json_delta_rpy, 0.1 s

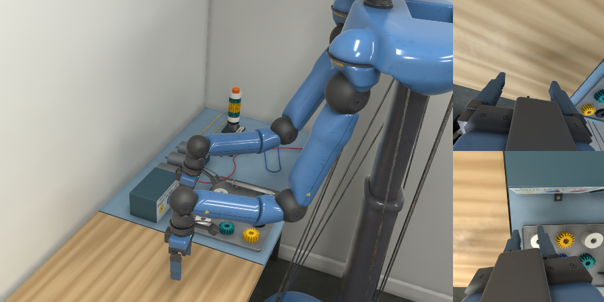R 533 90 964, 18 0 -98, 0 -100 0, 38. L 455 405 981, 0 0 -100, 0 -100 0, 94. Base. Camera 182 1439 2012, 14 -84 -52, -98 -20 7

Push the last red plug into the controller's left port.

{}
